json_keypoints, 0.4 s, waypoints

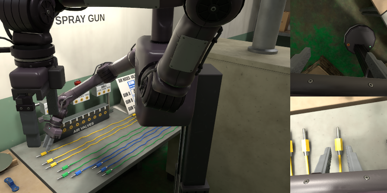R 612 -331 46, 37 33 -87, 67 -74 0, 29. L 331 390 605, 0 0 -100, 0 -100 0, 110. Base. Camera 170 815 846, -8 -91 -40, -100 7 3
{"right": {"points": [568.1, -370.8, 150.4, 596.1, -312.6, 46.4, 628.5, -348.7, 46.3]}, "left": {"points": [330.3, 390.0, 724.7, 330.5, 324.8, 604.9, 330.6, 454.8, 604.6]}, "base": [0.0, 0.0, 0.000]}

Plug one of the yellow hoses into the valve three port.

{"right": {"points": [582.0, -359.7, 119.9, 610.1, -301.6, 15.9, 642.5, -337.7, 15.8]}, "left": {"points": [331.1, 391.2, 724.2, 331.4, 325.9, 604.3, 331.4, 455.9, 604.0]}, "base": [-0.2, -0.2, 0.000]}
